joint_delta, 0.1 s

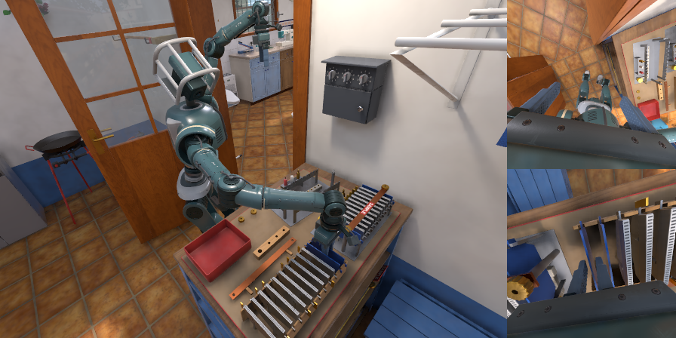R joints 87 72 -93 57 -88 85 -139, 449 -612 983, 0 0 -100, -82 -57 1, 17. L joints 160 9 -135 55 -23 115 -148, 396 131 1448, 0 0 -100, 0 -100 0, 110. Torso joints 452. Base. Camera 193 -1086 1683, 7 82 -57, 99 -14 -9

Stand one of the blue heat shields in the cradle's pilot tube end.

R500500500500500500500483 B500500500
